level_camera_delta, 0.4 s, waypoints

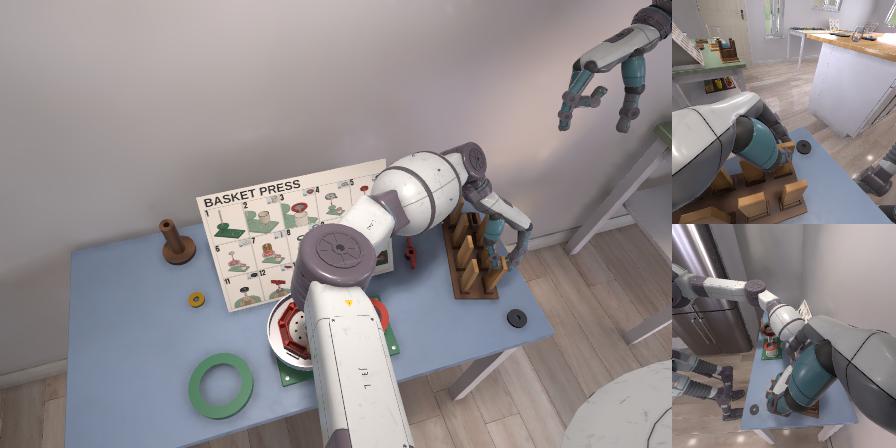R 483 561 609, -1 82 -57, -100 0 1, 57, tips 21 5 153, 21 111 154, 9 54 93. L 404 893 504, 1 82 -57, -100 0 -1, 5, tips 22 -46 153, 30 -71 154, 6 -71 154. Base. Camera 1018, 2 83 56, 100 -3 0

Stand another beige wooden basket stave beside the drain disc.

R500500500500500500501t500500500i500500500m500500500 L489378496499497500495t502483494i499510496m500506497 B500500500
